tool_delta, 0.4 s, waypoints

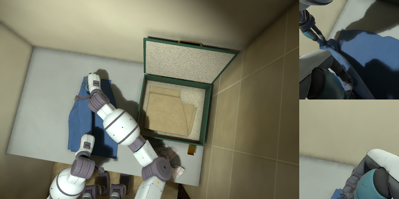R -364 1212 280, -50 86 8, 16 0 99, 0, tips 20 47 153, 29 66 154, 6 64 154. L -362 1188 -66, -47 88 -9, -16 -18 -97, 0, tips 23 -55 152, 31 -74 154, 6 -54 151. Base. Camera 1330, 0 99 15, 100 0 0

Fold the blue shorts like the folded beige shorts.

R495500501500503500500t505531487i499480491m501492496 L507500500500493500501t502475488i499517493m500503498 B500500500
